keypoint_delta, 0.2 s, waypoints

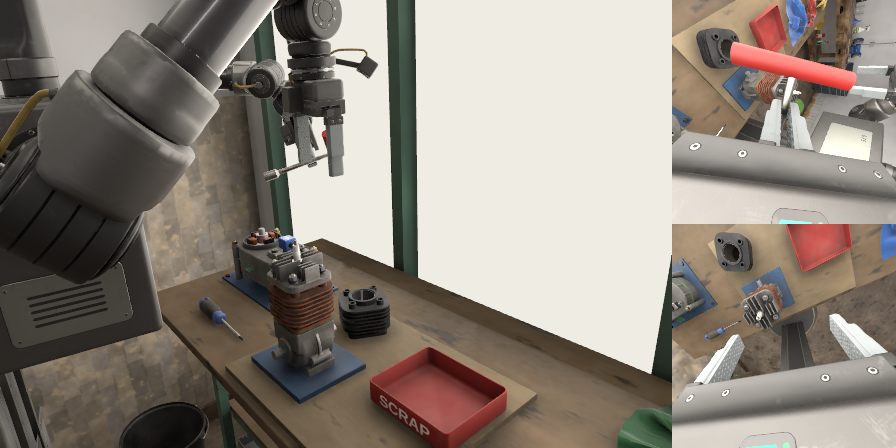R -35 151 744, 0 100 0, 43 0 -90, 110. L -69 206 1045, 21 54 -82, -18 -80 -57, 9. Base. Camera 565, -2 32 95, 100 6 0

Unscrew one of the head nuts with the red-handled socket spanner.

R500500500 L482506474499464487513445470 B500500500
